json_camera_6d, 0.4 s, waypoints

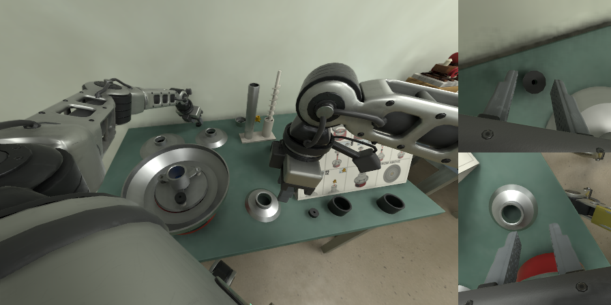R 119 78 334, 0 71 71, -23 69 -69, 34. L -170 -164 808, 17 28 94, 94 24 -25, 40. Base. Head 35 45. Camera 490, 0 -71 -71
{"right": {"position": [0.119, 0.078, 0.334], "rotation": [0.972, 0.165, -0.165, -0.233, 0.689, -0.686], "gripper": 0.034}, "left": {"position": [-0.170, -0.164, 0.808], "rotation": [0.294, -0.929, 0.224, 0.940, 0.238, -0.246], "gripper": 0.040}, "base": [0.000, 0.000, 0.000], "head": [0.612, 0.786]}

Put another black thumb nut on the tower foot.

{"right": {"position": [0.119, 0.078, 0.334], "rotation": [0.973, 0.165, -0.165, -0.233, 0.689, -0.687], "gripper": 0.034}, "left": {"position": [-0.167, -0.158, 0.824], "rotation": [0.294, -0.929, 0.223, 0.940, 0.239, -0.244], "gripper": 0.040}, "base": [0.000, 0.000, 0.000], "head": [0.611, 0.786]}
